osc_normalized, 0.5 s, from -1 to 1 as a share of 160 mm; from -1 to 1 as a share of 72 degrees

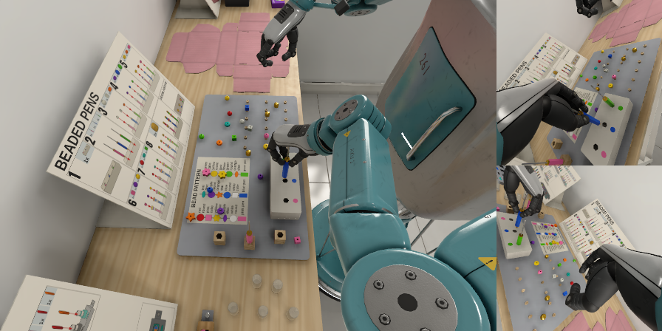R 388 -209 212, 0 0 -100, 87 50 0, 15, tips 17 26 106, 17 68 108, 6 44 74. L 364 44 146, 0 0 -100, -86 50 0, 4, tips 15 -38 124, 24 -56 125, 6 -58 125. Base. Camera 438 398 660, 2 -55 -84, -100 -3 -1

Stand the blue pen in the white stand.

[0.000, 0.000, 0.000, 0.000, 0.000, 0.000, 0.68, 0.000, 0.000, 0.000, 0.000, 0.000, 0.000, 0.000, 0.000, 0.000, -0.015, -0.012, -0.055, 0.000, 0.000, 0.000, 1.00, 0.000, 0.000, 0.000, 0.000, 0.000, 0.000, 0.000, 0.000, 0.000, 0.000, 0.000, 0.000]
